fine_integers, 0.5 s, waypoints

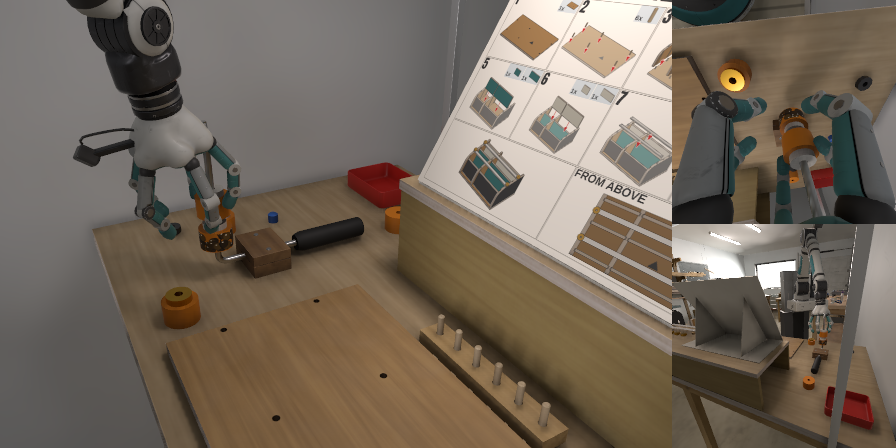R 517 -111 123, 20 -5 -98, 95 -24 21, 78, tips 0 -46 147, 44 -14 147, 29 38 147, -29 38 147, -43 -14 147. Base. Camera -90 -503 455, 85 26 -45, 29 -96 0
51681,-11057,12280,23405,18291,1883,7810,0,-4573,14660,4358,-1418,14678,2891,3771,14736,-2916,3802,14745,-4316,-1391,14669,0,0,0

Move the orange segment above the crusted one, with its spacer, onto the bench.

51733,-11137,21377,23297,18212,2057,7516,0,-4603,14666,4409,-1428,14685,2388,3837,14577,-2516,3802,14645,-4355,-1405,14680,-2,1,0
